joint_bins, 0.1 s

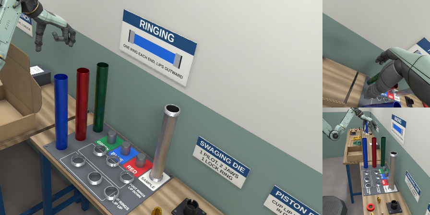R joints -40 29 107 -24 -101 28, 599 350 407, 8 4 -100, 100 1 8, 107, tips 20 -8 149, 30 117 150, 8 121 150, -13 48 80. Torso joints 790. Camera 150 -728 918, 61 57 -55, 76 -63 18

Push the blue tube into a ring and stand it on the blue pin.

133 114 145 131 138 125 198 128 131 128 128 125 128 128 125 128 128 128 128 128
